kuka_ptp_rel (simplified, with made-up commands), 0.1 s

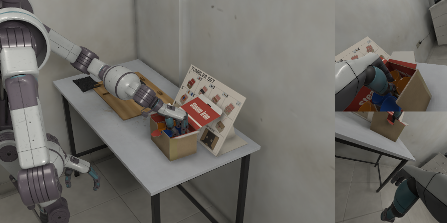R joints 3 53 -76 128 -31 -87 112, 171 -190 685, 0 1 -100, 91 -42 0, 97, tips 22 -1 153, 30 117 154, 6 117 154. L joints 54 17 -78 93 5 -56 60, 647 -191 815, 21 -12 -97, -87 42 -24, 0, tips 20 -45 154, 26 -64 155, 9 -56 79. Torso joints 555. Base. Camera -42 -1665 1926, 33 79 -52, 92 -40 -1

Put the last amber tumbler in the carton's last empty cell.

R: GRIP(97.7)
L: SET_thumb({thumb_x 0.0, thumb_y 2.2, thumb_z -1.0})
L: SET_index({index_x 0.1, index_y -2.8, index_z 0.0})
